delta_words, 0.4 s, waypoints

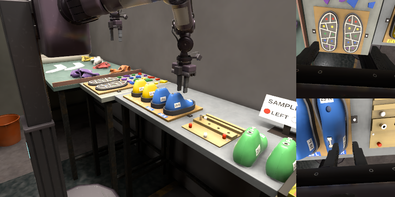R 160 292 899, 0 100 1, 59 1 -81, 28. L -220 101 1426, 0 100 0, 59 0 -81, 110. Base. Camera 430, 0 35 94, 100 0 0

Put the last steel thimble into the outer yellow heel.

R right 73 down 54 near 82 tipaway 0 L right 1 down 1
